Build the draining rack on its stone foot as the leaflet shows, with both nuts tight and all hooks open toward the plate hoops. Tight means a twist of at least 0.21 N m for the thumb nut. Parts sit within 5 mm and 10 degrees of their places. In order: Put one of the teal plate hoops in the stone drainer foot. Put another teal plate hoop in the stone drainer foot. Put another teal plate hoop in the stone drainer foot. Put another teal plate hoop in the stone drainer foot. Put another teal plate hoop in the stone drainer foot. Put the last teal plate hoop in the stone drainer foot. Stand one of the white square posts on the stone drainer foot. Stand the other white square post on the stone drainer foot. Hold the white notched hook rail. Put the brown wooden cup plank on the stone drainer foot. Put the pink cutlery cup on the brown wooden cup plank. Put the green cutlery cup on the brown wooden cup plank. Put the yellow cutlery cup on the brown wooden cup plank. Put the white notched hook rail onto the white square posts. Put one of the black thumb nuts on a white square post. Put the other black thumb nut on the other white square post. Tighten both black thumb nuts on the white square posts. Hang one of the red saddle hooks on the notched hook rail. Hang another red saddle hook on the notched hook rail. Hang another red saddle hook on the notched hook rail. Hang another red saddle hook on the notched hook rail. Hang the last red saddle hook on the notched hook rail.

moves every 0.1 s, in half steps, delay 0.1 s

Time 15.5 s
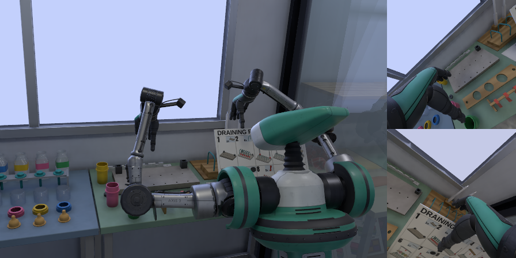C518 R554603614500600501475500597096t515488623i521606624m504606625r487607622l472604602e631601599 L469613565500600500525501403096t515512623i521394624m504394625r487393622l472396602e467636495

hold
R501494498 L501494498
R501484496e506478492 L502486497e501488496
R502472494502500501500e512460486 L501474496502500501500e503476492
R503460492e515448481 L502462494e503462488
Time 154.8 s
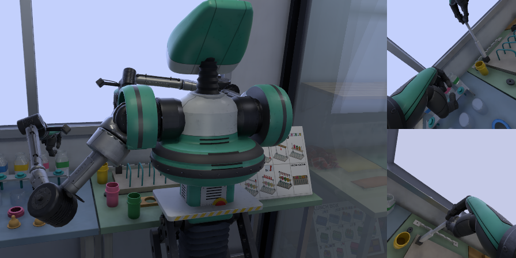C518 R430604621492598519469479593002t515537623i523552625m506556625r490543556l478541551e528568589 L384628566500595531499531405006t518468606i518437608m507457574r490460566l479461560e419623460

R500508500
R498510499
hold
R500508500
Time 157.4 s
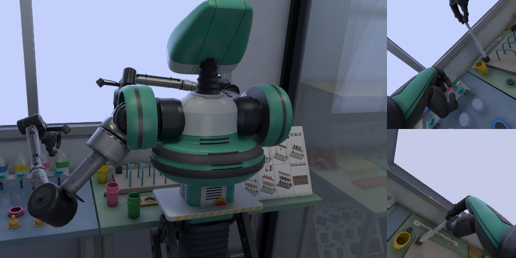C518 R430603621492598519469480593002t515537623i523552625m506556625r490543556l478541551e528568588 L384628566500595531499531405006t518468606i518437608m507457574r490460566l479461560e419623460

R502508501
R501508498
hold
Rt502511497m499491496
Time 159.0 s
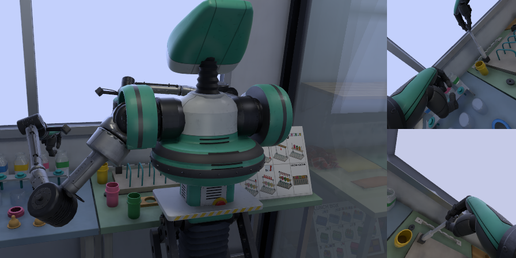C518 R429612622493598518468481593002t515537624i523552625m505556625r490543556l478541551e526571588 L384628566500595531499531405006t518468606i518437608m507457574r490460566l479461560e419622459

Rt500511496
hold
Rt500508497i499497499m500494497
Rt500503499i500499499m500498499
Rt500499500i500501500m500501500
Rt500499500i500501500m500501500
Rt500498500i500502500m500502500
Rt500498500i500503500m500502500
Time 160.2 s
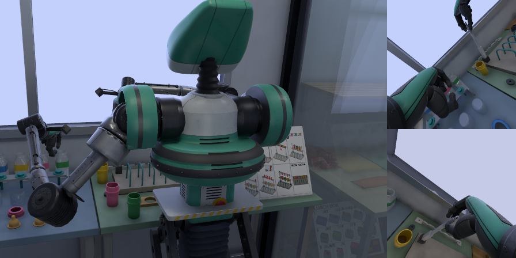C518 R429613622493598518468481593024t515527624i524565625m505566625r490541558l478540552e526572588 L384628566500595531499531405006t518468606i518437608m507457574r490460566l479461560e419622459

Ri500503500r500500503
Rr500500502l500500502
Rr500500502
Rr500500502l500500502
Rr500500502
Rr500500502l500500502
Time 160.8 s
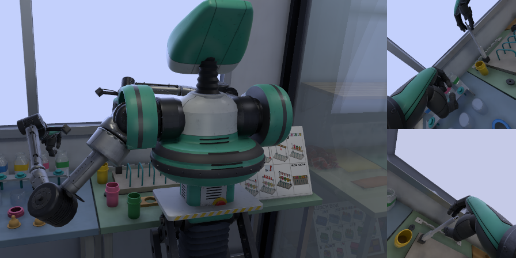C518 R429612622493598518468481593032t515523625i524570626m506570625r490540564l478539558e526572588 L384628566500595531499531405006t518468606i518437608m507457574r490460566l479461560e419622459

hold
Rr500500501
Rl501500501
R500498500
R500490500
R502480501
R506464502
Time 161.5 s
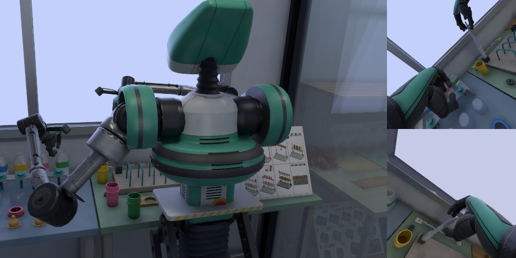C518 R429610622493598518468481593032t515523625i524570626m506570625r490540566l479539560e526571588 L384628566500595531499531405006t518468606i518437608m507457574r490460566l479461560e419622459

R514452504
R535454507
R561464512502500501500e560480531
R588480518e591486539
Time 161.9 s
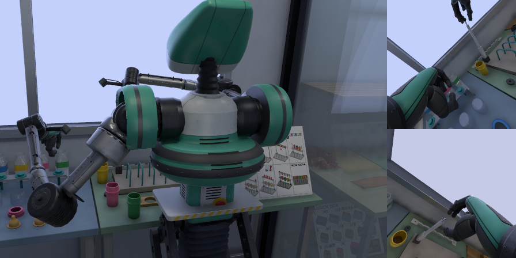C518 R436602623493598518468480593032t515523625i524570626m506570625r490540566l479539560e534567592 L383628565500595531499531405006t518468606i518437608m507457574r490460566l479461560e419622459

R608492523502500501500e606496539
R617496525e612504532
R620500524e614506522
R618500523502500499500e615504512
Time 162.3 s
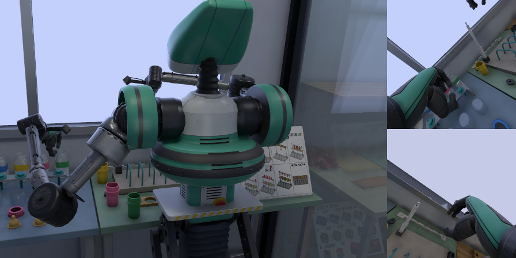C518 R460600629492598520469479592032t515523625i524570626m506570625r490540566l479539560e557567599 L384628566500595531499531405006t518468606i518437608m507457574r490460566l479461560e419623460

R618500523e620502501
R620500524e620504491
R619500526500500500500e615504481
R619502528502500501500
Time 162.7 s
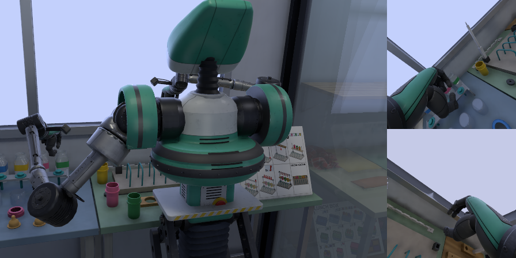C518 R485600634492597522469477592032t515523625i524570626m506570625r490540566l479539560e582568598 L384628566500595531499531405006t518468606i518437608m507457574r490460566l479461560e419622459

R616500531
R611500540502500499500
R604500551
R600500560e567502458
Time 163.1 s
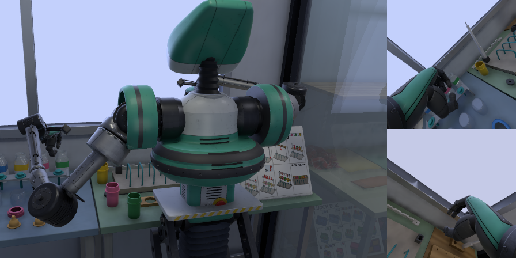C518 R508600643491597524468475591032t515523625i524570626m506570625r490540566l479539560e603570590 L384628566500595531499531405006t518468606i518437608m507457574r490460566l479461560e419622459

R598502568502500501500e559496458
R597500572e550500462
R596500573502502501500
R596500573502502499500
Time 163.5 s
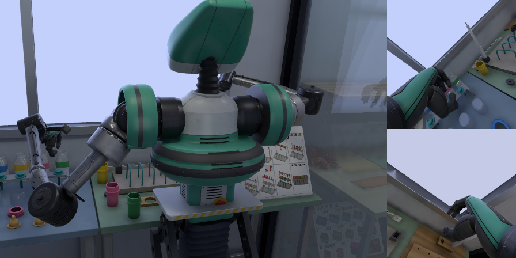C518 R529601658491597525469474591032t515523625i524570626m506570625r490540566l479539560e615571582 L384628565500595531499531405006t518468606i518437608m507457574r490460566l479461560e419622459

R594498573504500499500
R595500571504500501500
R597500572
R595502571504500501500
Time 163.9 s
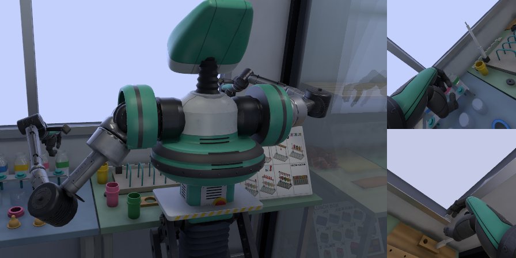C518 R549600674491596526469472591032t515523625i524570626m506570625r490540566l479539560e619572578 L384628566500595531499531405006t518468606i518437608m507457574r490460566l479461560e419622459

R588504565
R571510552e500496500
R550514538
R527514522
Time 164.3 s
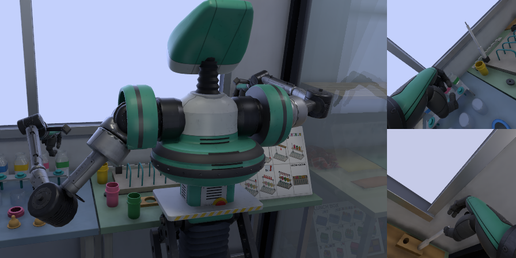C518 R564602686490596528469471590032t515523625i524570626m506570625r490540566l479539560e619572578 L384628566500595531499531405006t518468606i518437608m507457574r490460566l479461560e419623460

R512512509
hold
R501504498
hold
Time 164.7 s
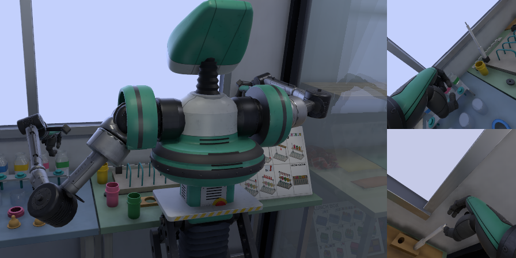C518 R566604688491596528469470590032t515523625i524570626m506570625r490540566l479539560e618572579 L384628566500595531499531405006t518468606i518437608m507457574r490460566l479461560e419623460

hold
R500498500502500501500
hold
hold
hold
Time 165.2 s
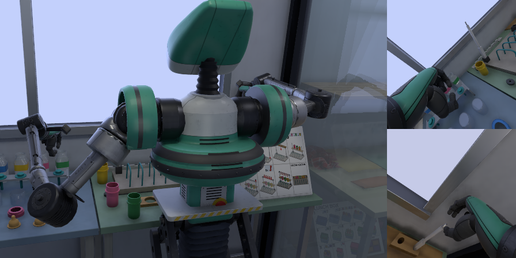C518 R566604688490595529469470590032t515523625i524570626m506570625r490540566l479539560e619572578 L384628566500595531499531405006t518468606i518437608m507457574r490460566l479461560e419623460

hold
R500506500
R502512501t500502500i500498500m500498500
R504520501t501506499i500497500
R504526501t500502500i500498500m500498500
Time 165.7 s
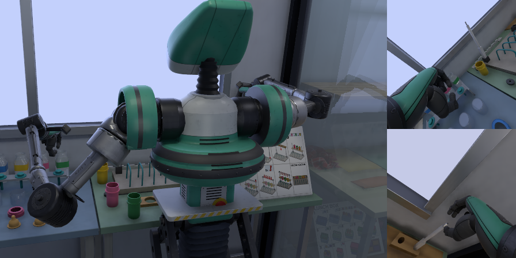C518 R566606688490595529469470590028t515526625i524569626m506569625r490540566l479539560e619573578 L384628566500595531499531405006t518468606i518437608m507457574r490460566l479461560e419623460

R502532501
R500532500
R500528500
R500524500
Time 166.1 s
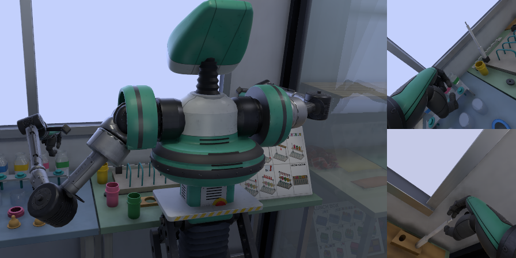C518 R566613688490595529469470590027t515526625i524568626m506568625r490540566l479539560e619574578 L384628566500595531499531405006t518468606i518437608m507457574r490460566l479461560e419623460

R500518500
R500510500
R500504500
hold
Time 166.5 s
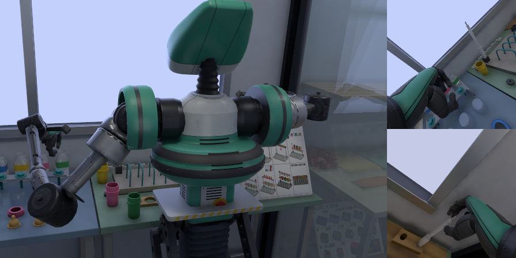C518 R566616688490595529469470590027t515526625i524568626m506568625r490540566l479539560e619575578 L384628566500595531499531405006t518468606i518437608m507457574r490460566l479461560e419623460

Rt500504500i500496500m500497500
Rt500506500i500494500m500495500
Rt500506500i500494500m500495500
Rt500506500i500494500m500495500
